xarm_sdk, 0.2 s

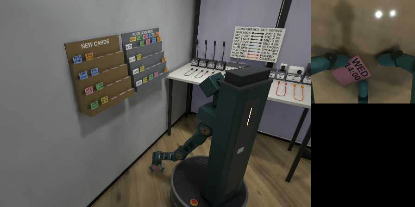R 477 153 4, 0 -1 -100, -84 54 -1, 54, tips 0 -35 141, 31 18 141, -30 17 141. Base. Camera -640 770 1367, 78 -42 -46, -48 -88 -1
arm.set_servo_cartesian([476.9, 153.3, 3.8, -179.6, -0.2, -122.8])
arm.set_gripper_position(313)
arm.move_thumb(0.0, -35.5, 141.2)
arm.move_index(31.3, 18.1, 141.4)
arm.move_middle(-30.2, 17.4, 141.2)
base.move(0.0, 0.0, 0.0)

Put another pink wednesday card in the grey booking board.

arm.set_servo_cartesian([474.6, 152.8, 5.2, -180.0, -0.3, -122.7])
arm.set_gripper_position(213)
arm.move_thumb(0.0, -32.5, 140.2)
arm.move_index(27.3, 16.1, 140.4)
arm.move_middle(-27.2, 15.4, 140.2)
